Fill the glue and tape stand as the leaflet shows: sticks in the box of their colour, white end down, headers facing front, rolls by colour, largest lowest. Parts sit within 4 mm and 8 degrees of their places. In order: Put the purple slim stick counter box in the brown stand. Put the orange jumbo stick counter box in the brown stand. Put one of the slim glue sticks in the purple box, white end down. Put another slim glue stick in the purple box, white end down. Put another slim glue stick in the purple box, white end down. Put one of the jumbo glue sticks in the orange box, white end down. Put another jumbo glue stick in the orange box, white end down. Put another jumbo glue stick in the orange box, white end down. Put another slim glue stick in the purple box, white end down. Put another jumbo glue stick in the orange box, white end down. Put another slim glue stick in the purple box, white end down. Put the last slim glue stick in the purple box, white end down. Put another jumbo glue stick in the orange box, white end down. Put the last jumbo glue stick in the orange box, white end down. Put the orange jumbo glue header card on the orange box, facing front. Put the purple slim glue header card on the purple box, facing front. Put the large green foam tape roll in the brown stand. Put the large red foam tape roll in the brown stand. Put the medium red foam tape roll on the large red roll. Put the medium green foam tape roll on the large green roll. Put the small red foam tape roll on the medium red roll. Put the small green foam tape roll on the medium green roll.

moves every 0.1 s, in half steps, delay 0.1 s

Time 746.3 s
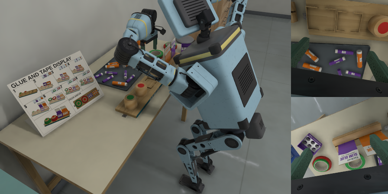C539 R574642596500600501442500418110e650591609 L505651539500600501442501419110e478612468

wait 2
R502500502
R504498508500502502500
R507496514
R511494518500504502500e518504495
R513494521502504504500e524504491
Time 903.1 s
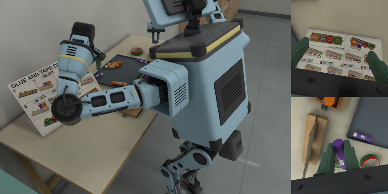C539 R515655581493600503401494488018e594596583 L433632454484598514432499427110e434621382

R497502486500464508500e514510503
R497506486500464508500e514510503
R497504488500464508500
R497502486502464508500
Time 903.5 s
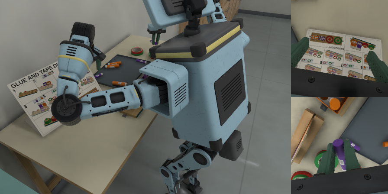C539 R514655577486599501409488461018e597598584 L433632454484598514432499427110e434621382

R497504486502464510500
R497504486502462510500
R497504488504464510500
R497504486504464510500
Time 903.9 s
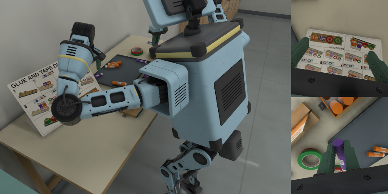C539 R514656575479598498425483436018e601600584 L433632454485598514432499427110e434621382

R497502486504464510500
R497502486506464510500
R497504486506464510500e512500499
R497504486506464510500e512502499
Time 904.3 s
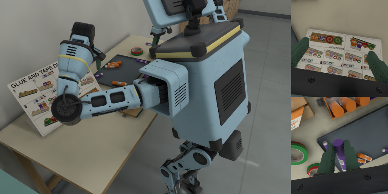C539 R513657572472596496447481418018e603603585 L433632454484598514432499427110e434621382

R497502486509466512500
R497504488509466512500
R497502486509466512500
R497502486509466512500
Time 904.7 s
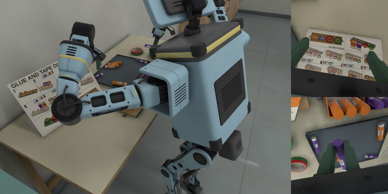C539 R512657569466594494472484405018e606604585 L433632454484598514432499427110e434621382

R497504486511466512500
R497504488511466512500
R497502486511466512500
R497502486513466511500
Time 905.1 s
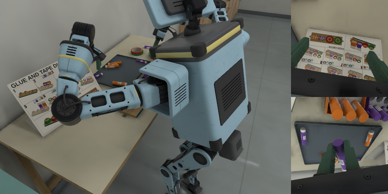C539 R512658566459591492499491400018e609607585 L433632454484598514432499427110e434621382

R497502486513466513500e514506499
R497502486513468513500e516504499
R497502486513468513500e514508499
R497502486515468513500e514506499
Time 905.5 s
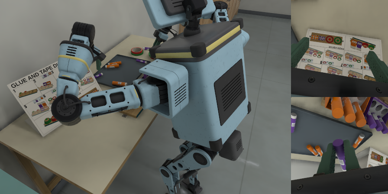C539 R511659563453588490525502403018e611609585 L433632454484598514432499427110e434621383

R497504488515468513500
R499504486515468513500
R497500486517468513500
R497502486517470513500
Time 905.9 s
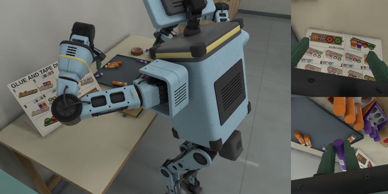C539 R511659560447584487547516413018e614610585 L433632454484598514432499427110e434621383

R497504486517470513500
R497502488517470515500
R499502486517470515500
R499502486519470515500
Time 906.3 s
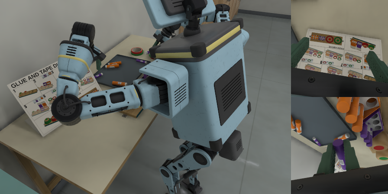C539 R510660557441580485563533429018e616613585 L433632454484598514432499427110e434621383

R497502486521472515500
R497502486519472515500
R497502488519472515500
R497502488521472515500e506498498
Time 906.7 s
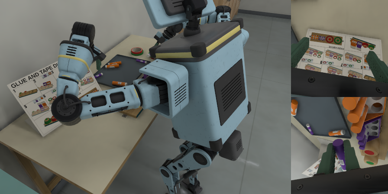C539 R510660554436575483571550451018e618615584 L433632454484598514432499427110e434621383

R499502486521474515500
R499502486521474517500
R497504486523474517500
R497502486523474517500
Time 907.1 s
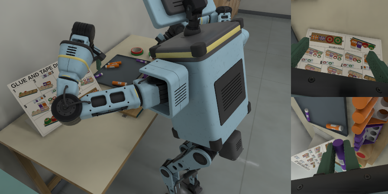C539 R509661551431570481572565475018e620615584 L433632454485598514432499427110e434621382

R499502486523474515500
R499502486523476515500
R497502486523476517500
R497502486523476517500
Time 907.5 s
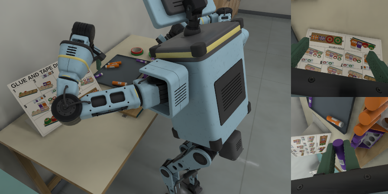C539 R509661548426564480566575502018e621617584 L433632454484598514432499427110e434621382

R497502486525478517500
R499502486525478519500
R499502486525478519500
R497500488525478517500
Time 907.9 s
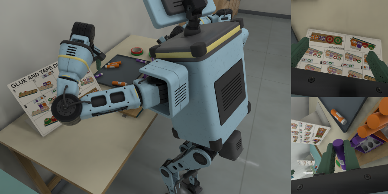C539 R508662545422558478552581527018e622619583 L433632454484598514432499427110e434621382

R497502488527480517500
R499502486527480517500
R499502486527480519500
R497502488527480519500
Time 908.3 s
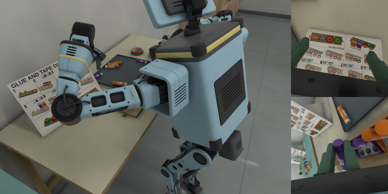C539 R508662542418552477536578551018e623620583 L433632454484598514432499427110e434621382

R499502488527482517500
R499500486527482519500
R497500486527484519500
R497500486527484519500
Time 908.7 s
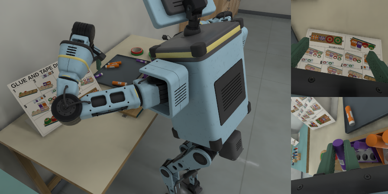C539 R508662539415546475517569570018e623623583 L433632454484598514432499427110e434621382

R499502486529484519500
R499502488529484519500
R499500488529486519500
R497500486529486519500
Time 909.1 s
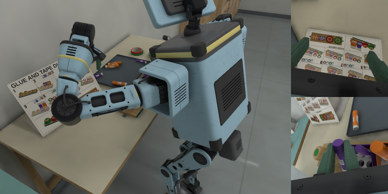C539 R507663536412539474498553585018e623626583 L433632454484598514432499427110e434621382

R497502486527488519500
R500500492517492511500
hold
hold
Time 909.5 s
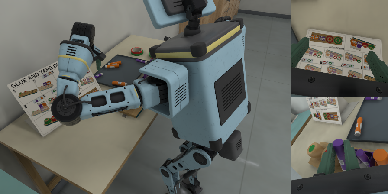C539 R507663534410533473485535593018e623630582 L433632454484598514432499427110e434621382

hold
R500502494512496509500
R497502488527490517500
R497502484531488521500
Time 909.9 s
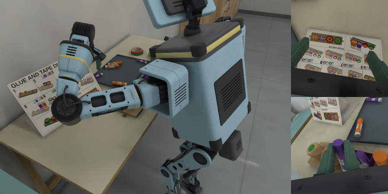C539 R507663533409532473483531594018e624631582 L433632454484598514432499427110e434621382

R495508482529490521500
R491522474525492517500
R486532467521494513500
R487534469512496509500e470540499
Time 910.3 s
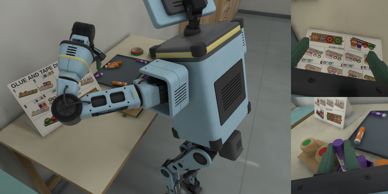C539 R506666529407525472473506596018e622638582 L433632454484598514432499427110e434621382

R489530476e476530499
R493518488e486518499
Re496506498
hold
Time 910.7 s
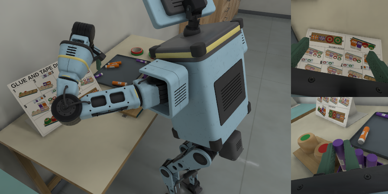C539 R503672524407523472471500596018e617645581 L433632454484598514432499427110e434621383

R502500500
hold
R498504496500500498500
R498508494502500498500
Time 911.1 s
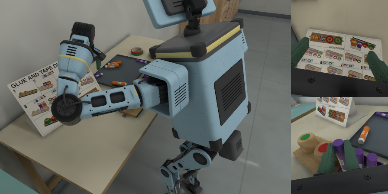C539 R504672524407523472471500596018e617645581 L433632454484598514432499427110e434621383

R498510494502500498500
R498510494
R498510496
R498510498
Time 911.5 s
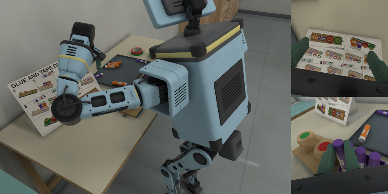C539 R503674522407525472471499596018e615646581 L433632454484598514432499427110e434621382

R498508498
R500508500
R500508500
R500508500
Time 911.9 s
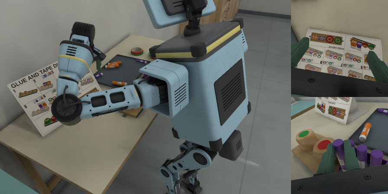C539 R503676522407525472471499596018e615647581 L433632454484598514432499427110e434621382

R500508500
R500508500
R500506500
hold
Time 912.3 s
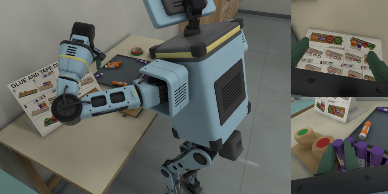C539 R503678522407525472471499596018e615649580 L433632454484598514432499427110e434621382

hold
hold
R500506500
R500514500
R500516500
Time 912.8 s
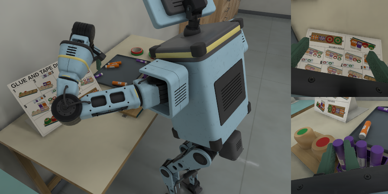C539 R503679522407525472471499596018e615649580 L433632454484598514432499427110e434621382

R500512500
R500508500
R500506500500500500510
R500504500500500500506
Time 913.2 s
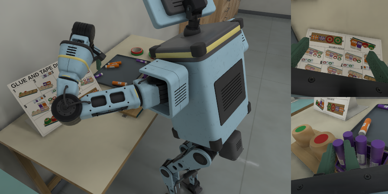C539 R503681522407525472471499596018e615651579 L433632454484598514432499427110e434621383

hold
hold
hold
hold
R508480502
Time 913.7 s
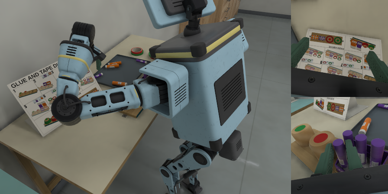C539 R503682522407525472471499596024e615652579 L433632454484598514432499427110e434621383

R514460505502500498500
R509446514502500494500
R497444520501502488500
R469464523503502480500
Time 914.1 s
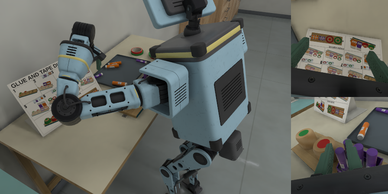C539 R505673524408528473471500596024e617644582 L433632454484598514432499427110e434621383

R443490525503504474500
R431506523505504470500
R429520519508506468500
R436516499513508471500
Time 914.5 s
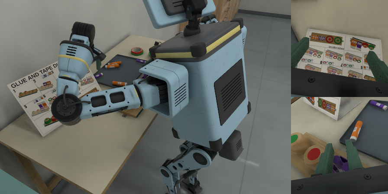C539 R492671529415546476474502597024e601628587 L433632454484598514432499427110e434621383

R456496462515508483500
R467468443516506489500
R462440450511504483500
R458432466503500478500
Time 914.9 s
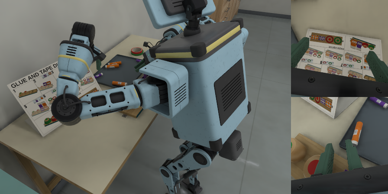C539 R482668522421560486479495598024e578617584 L433632454484598514432499427110e434621383

R469448477493496472500
R488468491488496469500
R522484507492496466500
R557502519500494464500
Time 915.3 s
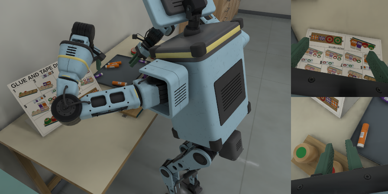C539 R477657518435574482477504597024e567595577 L433632454484598514432499427110e434621383

R584518530508494466500
R598528535512492467500
R596532536515492471500
R586528532515494475500
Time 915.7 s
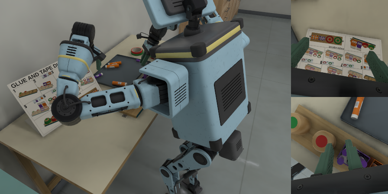C539 R495661525456589484473504596024e575588577 L433632454484598514432499427110e434621382

R565522523513496481500e526490503
R541516514507498488500
R518508507504500494500
hold
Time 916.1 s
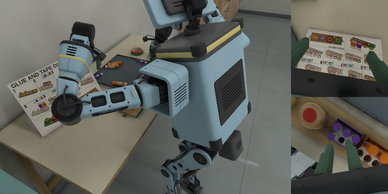C539 R507665529467594490471500596024e581586578 L433632454484598514432500427110e434621382

hold
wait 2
B500500498
B498495487
B496487470
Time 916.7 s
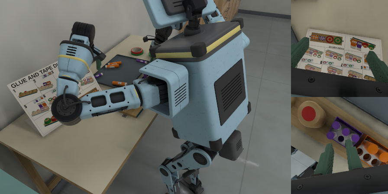C539 R508665529468594491471500596024e582586578 L433632454484598514432499427110e434621383

B494481453
B492477443
R504500502 B492475440
B493477446
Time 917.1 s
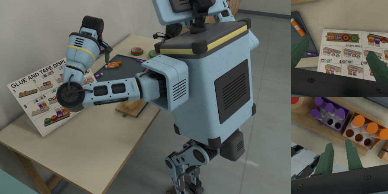C539 R525666539467594495484500599024e605586578 L442632475487598516423500436110e433621403

B494483457
B496490474
hold
hold
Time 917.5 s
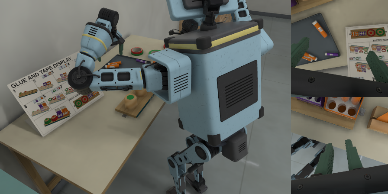C539 R546665548466594499497500600024e629587575 L455632495488598517415499447110e436621425

hold
hold
hold
hold
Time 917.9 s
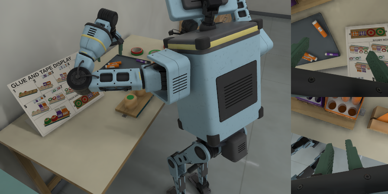C539 R545665547466594499497500600024e629586575 L453632494489598517415500447110e436621425

hold
hold
R517492511500504498500 L508500506498506500460
R537482526500510496500 L519500511496514500460e499494516
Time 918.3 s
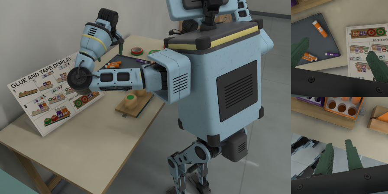C539 R545665547466594499497500600024e629586575 L454632494489598517415499447110e436621425

R556470543502516494500 L529500517496524498460e499492522
R571462553502520490500e584508488 L535500522494530498460e499488528
R581458558501522488500e594524488 L537500524494534498460e500480532
R585456564504522490500e593530484 L537498526494536496466e499472526
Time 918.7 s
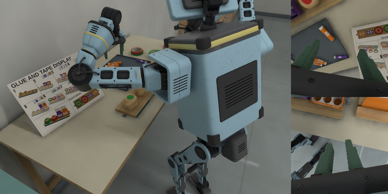C539 R556659555471596503507499600024e643587574 L459632497492598515408498462066e435619430

R587456564504524490500e587534480 L533500526494536496500e501472524
R587452564504524490540e579528474 L531498525496536496500e503470522
R585454564504524490540e569534477 L527502525496536496500e503470520
R585454562506524490540e559534477 L525500525496536496500e505468522
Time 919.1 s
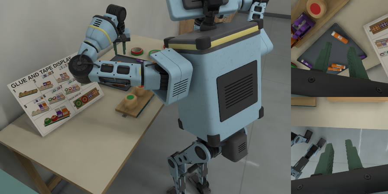C539 R575650569478597509524496597025e663594569 L467632503498599512401499489032e436613436

R581458560506524490540e549534480 L521500523496536496500e505476518
R573460555506522492540 L519500523498536496500e503490522
R556470541504516494540 L517502523498536494500e503498528
R537478528504510496528 L515500523498536494500
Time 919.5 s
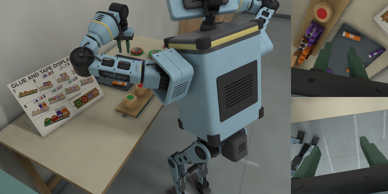C539 R592641581486598515540491591082e674601564 L472632508504600509401502516032e437608441

R519490515 L511500522500536496500
L507500522500536496500e505496524
L503502522500536494500e505486514
L503500522500536494500
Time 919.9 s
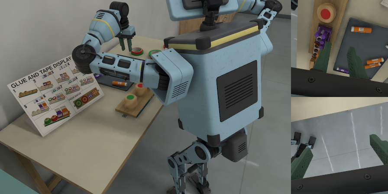C539 R598638585488598517544489589110e677602562 L475632513510599506410506543032e438608447

L501500520500536494500
R500500500500502500500 L499504522502536492500
L495508520502536492500
L495512518502536494500
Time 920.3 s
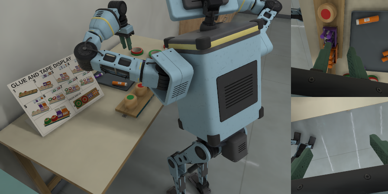C539 R598638585489598517544489589110e677602562 L475633518516599503426510566032e439608451

L493518520504536494500
L491524520504536492500
L487530519504536492500
L483538517506536492500
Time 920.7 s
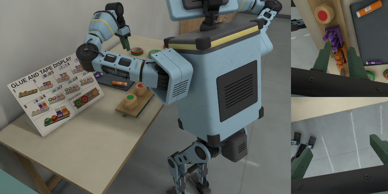C539 R597638585489598518544489589110e677602562 L473636523522598499448512585032e439612455

L481548517506536492500
L479556517506534492500e500526506
L475568517506534492500e500530502
L469578515508534490500e500538502
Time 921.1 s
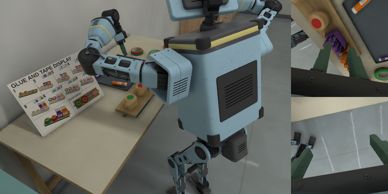C539 R597638585489598518544489589110e677602562 L469647526527596496474511596032e439618457

L465590514508534490500e502544504
L463596512508532492500e502544504
L462598510508528494500e504542506
L462598510506526494500e508544510
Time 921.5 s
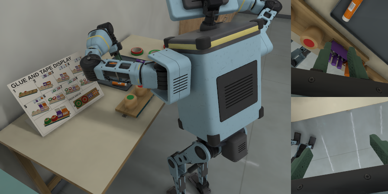C539 R597638585489598518544489589110e677602562 L461665530533594493499507600032e440627458

L464590510508526494500e511536514
L468584508506522494500e511532514
L476560507506516496500
L484540505504512498500
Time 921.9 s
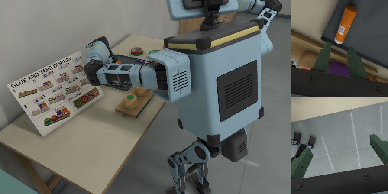C539 R597638585489598518544489589110e677601562 L454686532537592491518502598032e442635460

L492520502
hold
hold
hold
